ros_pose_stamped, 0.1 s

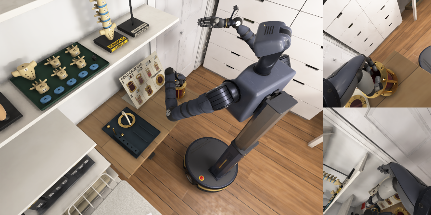R 601 -123 1373, 1 100 -4, 100 -1 -9, 96, tips 15 -12 123, 21 106 124, 4 106 125, -13 107 122, -28 104 102. L 501 111 976, 0 -1 -100, -11 99 -1, 8, tips 17 -31 106, 18 -64 108, 6 -44 74, -10 -41 66, -21 -39 59. Base. Camera -243 752 2058, 48 -30 -82, -53 -85 0
right_pose: {position: {x: 0.6007, y: -0.1234, z: 1.3725}, orientation: {x: -0.533, y: -0.485, z: -0.471, w: 0.509}}
right_gripper: {position: 0.0960}
right_thumb: {thumb_x: 0.0149, thumb_y: -0.0121, thumb_z: 0.1231}
right_index: {index_x: 0.0211, index_y: 0.1057, index_z: 0.1242}
right_middle: {middle_x: 0.0039, middle_y: 0.1063, middle_z: 0.1253}
right_ring: {ring_x: -0.0125, ring_y: 0.1067, ring_z: 0.1216}
right_little: {little_x: -0.0281, little_y: 0.1044, little_z: 0.1022}
left_pose: {position: {x: 0.5009, y: 0.1109, z: 0.9759}, orientation: {x: 0.057, y: -0.998, z: 0.005, w: 0.000}}
left_gripper: {position: 0.0077}
left_thumb: {thumb_x: 0.0171, thumb_y: -0.0310, thumb_z: 0.1065}
left_index: {index_x: 0.0177, index_y: -0.0638, index_z: 0.1083}
left_middle: {middle_x: 0.0062, middle_y: -0.0435, middle_z: 0.0742}
left_ring: {ring_x: -0.0098, ring_y: -0.0406, ring_z: 0.0660}
left_little: {little_x: -0.0213, little_y: -0.0393, little_z: 0.0594}
base: {forward: 0.0000, left: 0.0000, turn_left: 0.000}

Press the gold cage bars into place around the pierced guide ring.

right_pose: {position: {x: 0.6007, y: -0.1232, z: 1.3725}, orientation: {x: -0.533, y: -0.485, z: -0.471, w: 0.509}}
right_thumb: {thumb_x: 0.0149, thumb_y: -0.0120, thumb_z: 0.1231}
left_pose: {position: {x: 0.4973, y: 0.1238, z: 0.9748}, orientation: {x: -0.026, y: -1.000, z: 0.005, w: 0.001}}
left_gripper: {position: 0.0080}
left_thumb: {thumb_x: 0.0171, thumb_y: -0.0311, thumb_z: 0.1065}
left_index: {index_x: 0.0177, index_y: -0.0636, index_z: 0.1082}
left_middle: {middle_x: 0.0062, middle_y: -0.0436, middle_z: 0.0738}
left_ring: {ring_x: -0.0099, ring_y: -0.0408, ring_z: 0.0653}
left_little: {little_x: -0.0211, little_y: -0.0392, little_z: 0.0594}
base: {forward: -0.0002, left: 0.0001, turn_left: 0.000}
